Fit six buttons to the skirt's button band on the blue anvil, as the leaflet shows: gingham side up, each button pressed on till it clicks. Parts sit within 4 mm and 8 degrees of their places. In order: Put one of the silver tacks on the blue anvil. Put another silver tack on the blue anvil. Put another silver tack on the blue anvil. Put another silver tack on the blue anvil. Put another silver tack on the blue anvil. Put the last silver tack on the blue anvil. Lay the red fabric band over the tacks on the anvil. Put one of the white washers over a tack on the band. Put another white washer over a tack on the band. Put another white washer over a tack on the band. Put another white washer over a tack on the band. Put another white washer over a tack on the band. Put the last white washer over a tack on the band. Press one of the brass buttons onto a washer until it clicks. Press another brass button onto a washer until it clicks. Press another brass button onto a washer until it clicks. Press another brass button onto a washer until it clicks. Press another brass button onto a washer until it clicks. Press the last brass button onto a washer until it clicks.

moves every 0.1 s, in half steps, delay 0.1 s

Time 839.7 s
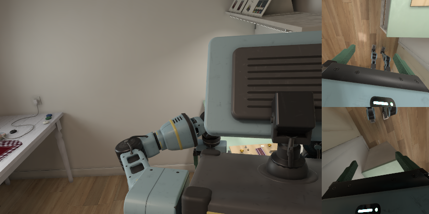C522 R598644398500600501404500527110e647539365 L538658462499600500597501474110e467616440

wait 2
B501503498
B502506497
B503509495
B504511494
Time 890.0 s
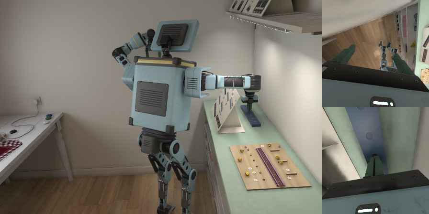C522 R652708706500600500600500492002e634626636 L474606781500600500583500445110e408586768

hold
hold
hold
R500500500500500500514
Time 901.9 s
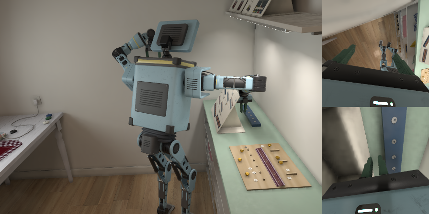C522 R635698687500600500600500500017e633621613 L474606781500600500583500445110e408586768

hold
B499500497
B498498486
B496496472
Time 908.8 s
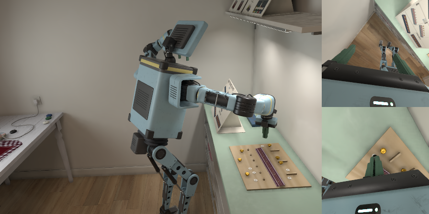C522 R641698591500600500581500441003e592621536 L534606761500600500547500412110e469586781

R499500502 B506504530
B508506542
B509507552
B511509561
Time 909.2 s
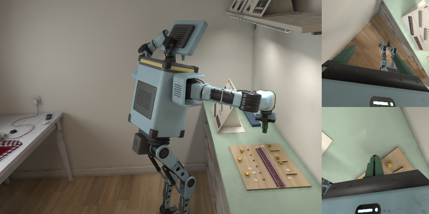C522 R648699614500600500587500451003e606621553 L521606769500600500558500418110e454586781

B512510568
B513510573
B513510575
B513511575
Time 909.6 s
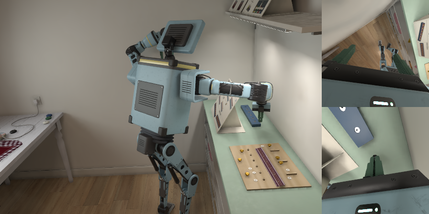C522 R652698656500600500596500471003e625621587 L495606780500600500574500433110e427586776

B513511573
B512510570
B511509563
B509508555
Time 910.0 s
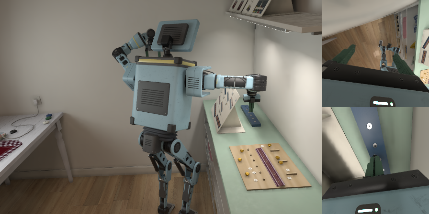C522 R648698696500600499600500492003e636621623 L468606784500600500587500450110e402586766

B508506546
B506504535
B504503523
B502502510
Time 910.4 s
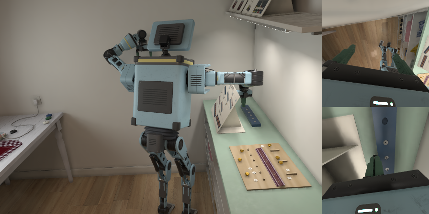C522 R642698717500600500600500503003e639621643 L454606784500600500592500460110e390586759

hold
hold
hold
hold
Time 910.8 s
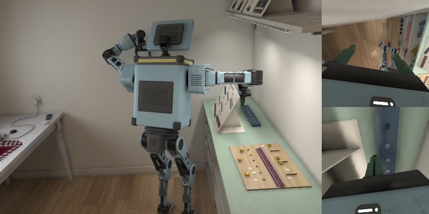C522 R642698717500600500600500504003e639621643 L453606784500600500592500460110e390586759

hold
hold
hold
R510500513500504500500
R520502526500508500500
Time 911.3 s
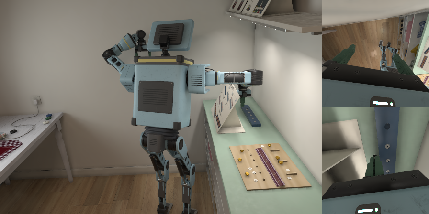C522 R643698718500600500600500502003e639621644 L453606784500600500592500460110e390586759

R528506540500510500500
R537508549500512500500
R539512550
R535516546501504497500
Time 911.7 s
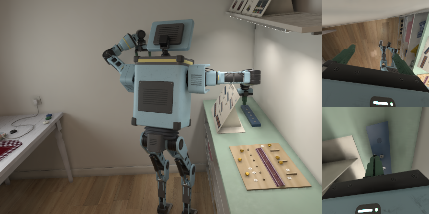C522 R650700728499600499600501495003e638623655 L453606784499600500592500460110e390586759

R527514536
R519510524
R510506513
R503502503
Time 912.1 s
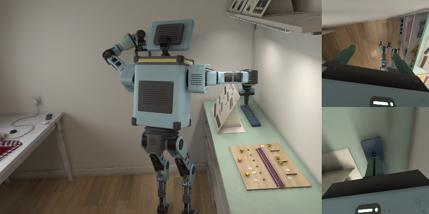C522 R655703734500600500600500494003e637625662 L453606784500600500592500460110e390586759

hold
hold
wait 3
R499500498
hold
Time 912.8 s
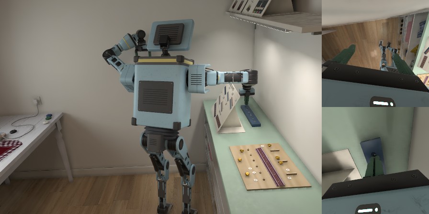C522 R655703734500600500600500494003e637625661 L453606784500600500592500460110e390586759

hold
hold
R496508502
R493516503
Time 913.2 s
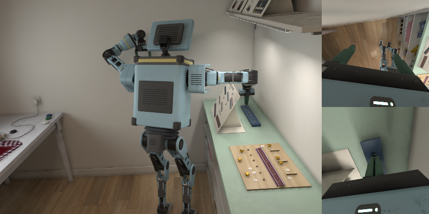C522 R654703734500600500600500494003e637625661 L453606784500600500592500460110e390586759

R495516502
R498512501
hold
R500502500
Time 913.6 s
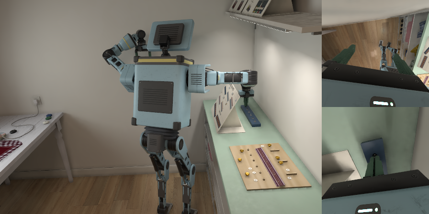C522 R653706734500600500600500494003e637626662 L453606784500600500592500460110e390586759

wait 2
R499504503501500502500
R499508503
R500510500
R500508500
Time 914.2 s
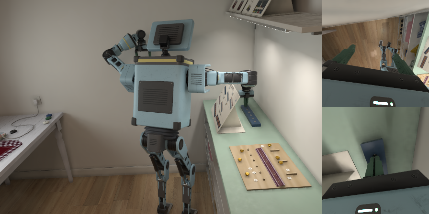C522 R653707734499600500600501494003e637627663 L453606784500600500592500460110e390586759

hold
R500504500
hold
hold
R500500500
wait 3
R501500502500500500514
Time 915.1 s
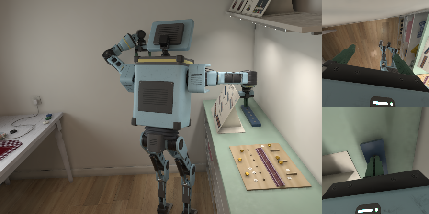C522 R653708734499600500600501494003e637627663 L453606784500600500592500460110e390586759

hold
hold
hold
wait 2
R499484498
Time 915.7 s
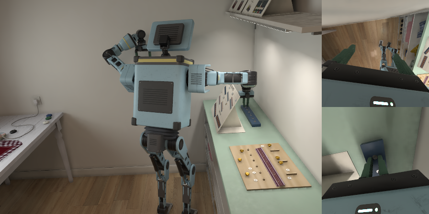C522 R654708734499600500600501494017e637627663 L453606784500600500592500460110e390586759

R498468496500498500504
R499458487500488500500
R500460474500476500508
R500476461500466500500
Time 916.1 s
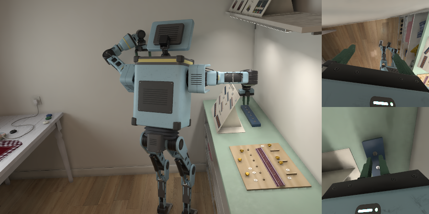C522 R653701732500600500600500501027e638624658 L453606784500600500592500460110e390586759

R499494452500456500507
R499502448501452502500
R501502447501450502508
R499502448500452500500
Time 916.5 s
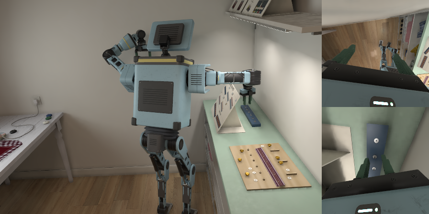C522 R653699720499600501592500538043e639622647 L453606784500600500592500460110e390586759

R499502448500452500506
R501502452498454501500
R500502456498460501503
R499502468501470502500
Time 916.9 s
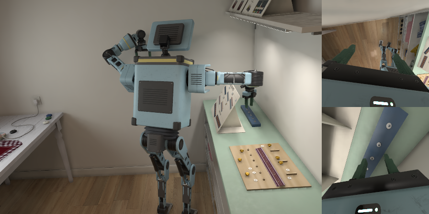C522 R654699711500600500576500564052e638621637 L453606784500600500592500460110e390586759

R499500478501478502500
R500500489500488500500
hold
hold
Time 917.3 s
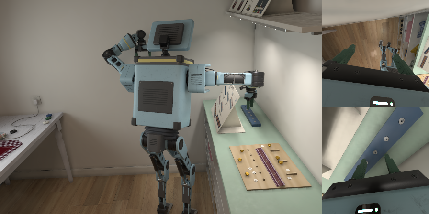C522 R653699707499600500567500575052e638621634 L453606784500600500592500460110e390586759

hold
B499500496
B497498485
B493496470
B489495455
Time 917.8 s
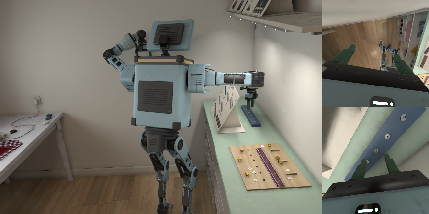C522 R655699701500600500569500572052e636621626 L457606784500600500591500458110e395586762

B486493443
B485492435
B484493432
B484493432
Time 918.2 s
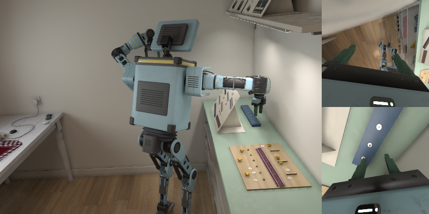C522 R659699664500600500581500559052e627621592 L479606782499600500582500442110e415586772

B485493437
B487494446
B490495458
B494497472
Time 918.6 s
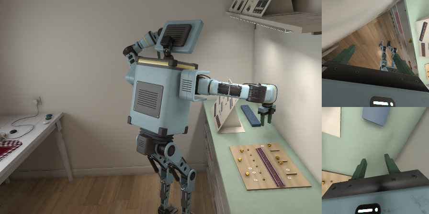C522 R656699625500600501591500542052e613621565 L502606774499600500569501427110e435586777

B497499487
B498498490
B497496480
B495493464
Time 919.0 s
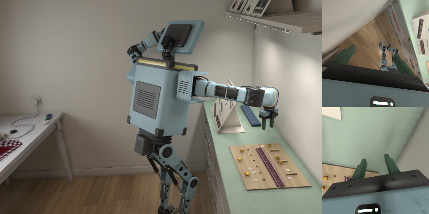C522 R654699616500600500593500537052e609621557 L508606773500600500565500424110e441586778

B492489450
B489487439
R500500497 B488486433
B488487432
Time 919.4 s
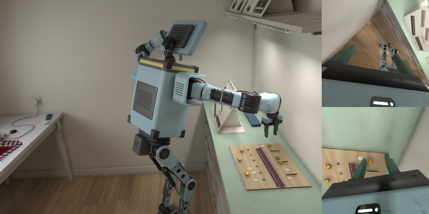C522 R648700585500600500597500523052e591621531 L527606763499600500553500415110e465586778

B489487433
B490488440
B492490450
B494493463
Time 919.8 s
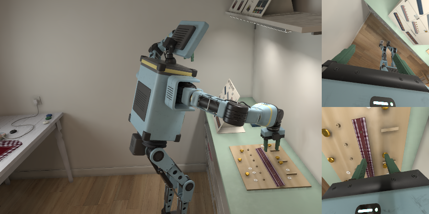C522 R633699549500600501600500504052e568621508 L549606746499600500536501407110e489586774

B496496479
hold
hold
hold
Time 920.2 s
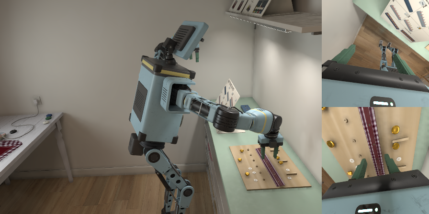C522 R627699539500600501600500498052e563621504 L554606741500600500531501405110e494586772

hold
hold
hold
hold
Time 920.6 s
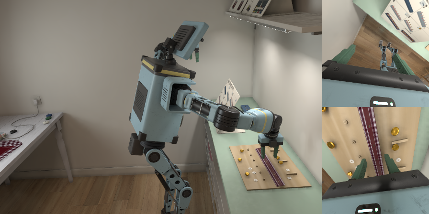C522 R627699540500600501600500499052e563621504 L554606741500600500531500405110e494586772

R500518500500502500500
R500538500
R500548500500502500500
R500548500
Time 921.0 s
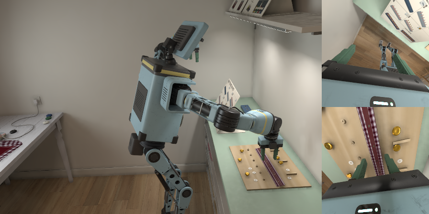C522 R627706540500600501600500497052e564622505 L554606741500600500531500405110e494586772

R500540500498502499500
R498526499
R500512500
hold
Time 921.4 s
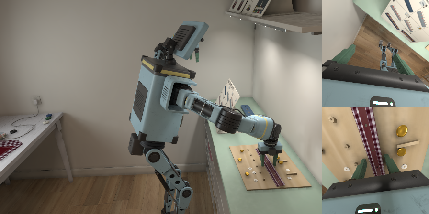C522 R627712540500600500600500496052e566624506 L554606741500600500531500405110e494586772

R500502500
R500502500502500501484
hold
R500502500500500500500
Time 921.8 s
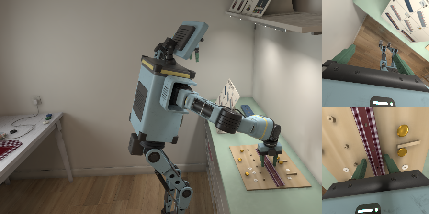C522 R628712540500600501600500496039e566624506 L554606741500600500531500405110e494586772

hold
hold
R498502499500500500497
hold
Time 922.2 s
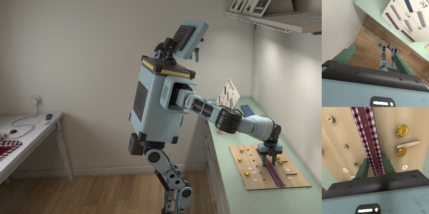C522 R628712540501600500600499496039e565624506 L554606741500600500531500405110e494586772

hold
R500484500
R499466502
R503446509500506500500
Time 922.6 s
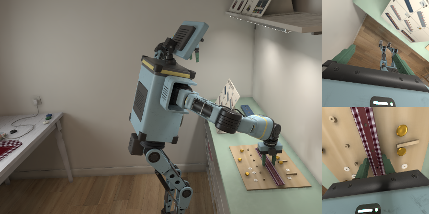C522 R628709540500600500600500496039e565623505 L554606741500600500531500405110e494586772

R506440521499514502500
R517454545500530500500
R526478571500546500500
R530492583500556500500
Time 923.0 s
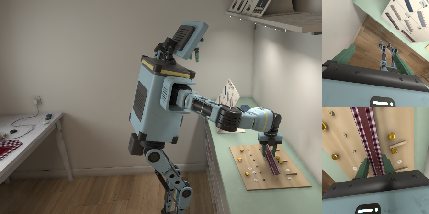C522 R631699549500600501597500474039e568623508 L554606741500600500531500405110e494586772

R530500585499556502500e554508547
R528502578500550500500e552508548
R524502564498544499500e543506543
R516502549498534499500
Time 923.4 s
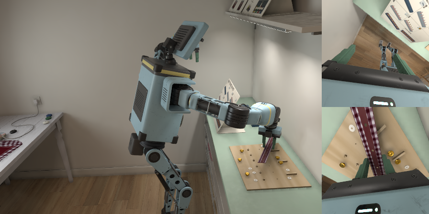C522 R637699566500600500580500440039e579624518 L554606741500600500531500405110e494586772

R512500535501524498500
R505500516
R501502504500504500500
hold
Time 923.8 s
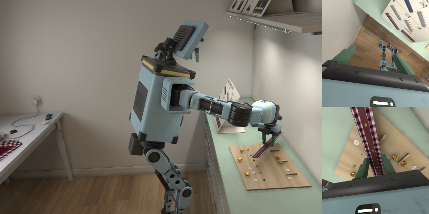C522 R638699571500600500572500431039e582625521 L554606741500600500531500405110e494586772

R500500500
B500500501
B501501507
B503503517
B505505530
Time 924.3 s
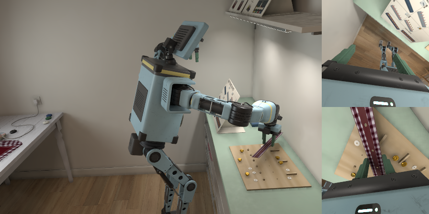C522 R639699573500600500573500432039e585625524 L552606742500600500532501405110e491586773

B507507542
B509509552
B511510561
B512511568
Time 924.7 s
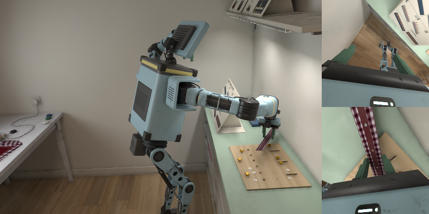C522 R649699604500600500583500445039e603625545 L536606756500600500547500412110e471586776

B512512572
B512513575
B512513576
B512512573
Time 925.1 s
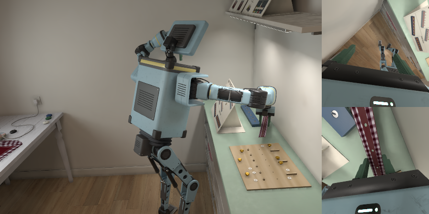C522 R654700642500600500593500462039e622625579 L513606769500600500564500423110e442586775

B511512570
B510511563
B509509555
B508507546
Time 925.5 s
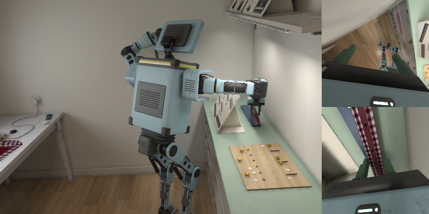C522 R651700682500600500598500482039e633625612 L487606778500600500578500437110e418586769

B506505535
B504504523
B502502511
hold
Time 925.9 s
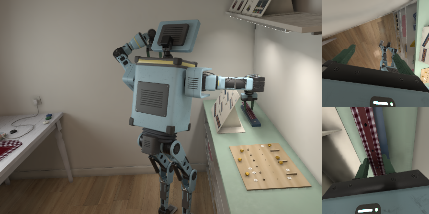C522 R647699700500600500600500492039e635625626 L475606780500600500584500445110e408586766

hold
hold
hold
hold
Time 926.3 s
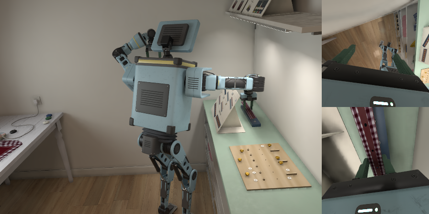C522 R648700700500600500600500491039e635625626 L475606779500600500584500445110e409586766

R512510504500498500500
R525520505
R522526504500498500500
R514524503
